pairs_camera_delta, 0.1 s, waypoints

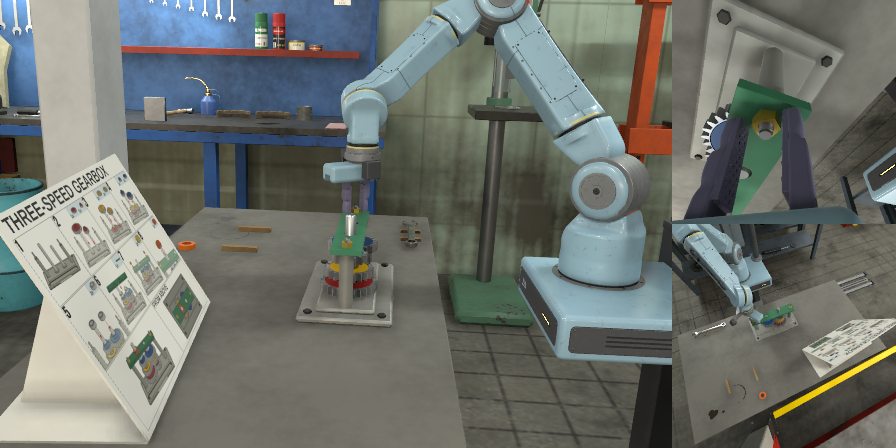R 50 -38 1309, -2 97 26, 86 -11 49, 27. Base. Camera 448, 2 -96 -26

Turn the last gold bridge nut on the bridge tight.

position x=-2 y=-1 z=+1 rotation rx=+0.3 ry=-7.9 rz=-2.3 | base forward=+0 left=+0 turn_left=+0.0
